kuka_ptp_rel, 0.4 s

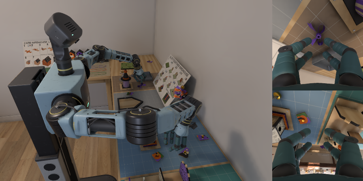R joints 101 30 -115 73 -66 92 -64, 493 -191 992, -33 -7 -94, 21 -98 0, 29, tips 18 -22 131, 19 22 131, -19 22 131, -19 -22 131. L joints 92 75 -113 68 -93 56 130, 497 619 916, 22 20 -95, -68 73 -1, 25, tips 19 21 131, 19 -20 131, -19 -20 131, -19 20 131. Torso joints 746. Base. Camera 248 -726 1636, 13 85 -52, 99 -16 -1

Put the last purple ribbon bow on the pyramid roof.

R: PTP_REL {A1 -0.02, A2 -0.04, A3 0.00, A4 -0.07, A5 0.01, A6 0.02, A7 -0.02}
L: PTP_REL {A1 -0.20, A2 -0.35, A3 -0.05, A4 -0.48, A5 0.29, A6 -0.20, A7 -0.17}
L: GRIP(24.9)
